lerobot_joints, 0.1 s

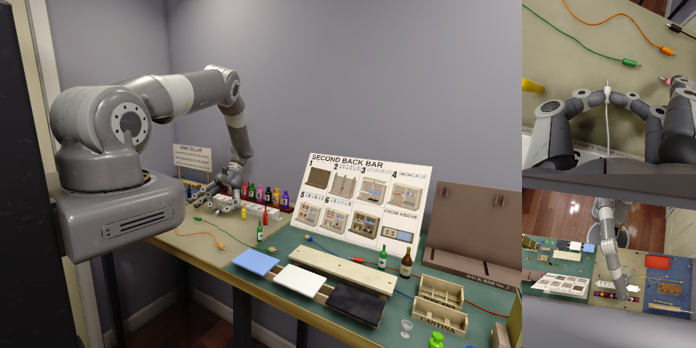R joints -17 71 15 64 -36 102 -117, 508 265 881, -62 -12 -77, -36 92 15, 4, tips 0 -18 159, 30 108 170, 0 10 161, -30 110 169. Torso joints 860. Base. Camera -106 -501 1275, 73 64 -25, 66 -75 1
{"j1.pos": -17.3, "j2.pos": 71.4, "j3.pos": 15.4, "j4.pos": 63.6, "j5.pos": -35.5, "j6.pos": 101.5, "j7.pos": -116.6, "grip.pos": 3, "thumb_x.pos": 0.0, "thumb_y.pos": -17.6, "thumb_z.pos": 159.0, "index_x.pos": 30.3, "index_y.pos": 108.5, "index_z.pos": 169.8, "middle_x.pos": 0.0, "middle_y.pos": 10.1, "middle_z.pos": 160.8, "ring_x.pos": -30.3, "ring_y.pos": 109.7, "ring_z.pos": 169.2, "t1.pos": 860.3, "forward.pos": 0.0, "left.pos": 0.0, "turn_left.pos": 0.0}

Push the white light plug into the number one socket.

{"j1.pos": -17.2, "j2.pos": 66.9, "j3.pos": 16.0, "j4.pos": 67.7, "j5.pos": -34.7, "j6.pos": 97.7, "j7.pos": -114.6, "grip.pos": 0, "thumb_x.pos": 0.0, "thumb_y.pos": -3.4, "thumb_z.pos": 149.6, "index_x.pos": 30.3, "index_y.pos": 104.5, "index_z.pos": 171.8, "middle_x.pos": 0.0, "middle_y.pos": -11.5, "middle_z.pos": 146.7, "ring_x.pos": -30.3, "ring_y.pos": 108.5, "ring_z.pos": 170.3, "t1.pos": 860.5, "forward.pos": 0.0, "left.pos": 0.0, "turn_left.pos": 0.0}
